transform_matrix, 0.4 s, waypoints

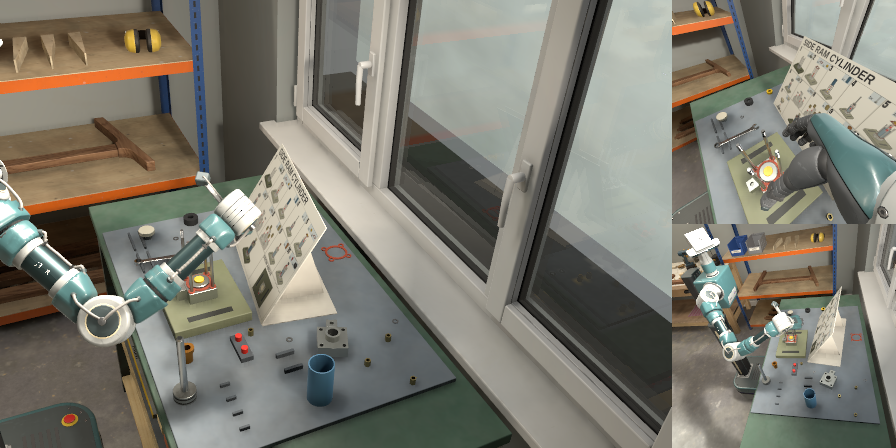R 511 -189 1020, -44 41 -80, 77 63 -10, 88, tips 15 -5 124, 21 97 125, 5 99 125, -13 98 122, -27 95 107. Base. Camera 174 -1431 1920, 39 73 -56, 90 -43 6
matrix: -0.462 0.768 -0.444 0.511 0.656 0.633 0.412 -0.189 0.597 -0.101 -0.796 1.020; gripper: 0.088; thumb: 0.015 -0.005 0.124; index: 0.021 0.097 0.125; middle: 0.005 0.099 0.125; ring: -0.013 0.098 0.122; little: -0.027 0.095 0.107
base: 0.000 0.000 0.000

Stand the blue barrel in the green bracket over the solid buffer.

matrix: -0.391 0.866 -0.311 0.544 0.804 0.486 0.343 -0.278 0.448 -0.116 -0.887 0.998; gripper: 0.086; thumb: 0.015 -0.004 0.124; index: 0.021 0.096 0.125; middle: 0.004 0.097 0.125; ring: -0.013 0.097 0.122; little: -0.028 0.097 0.106
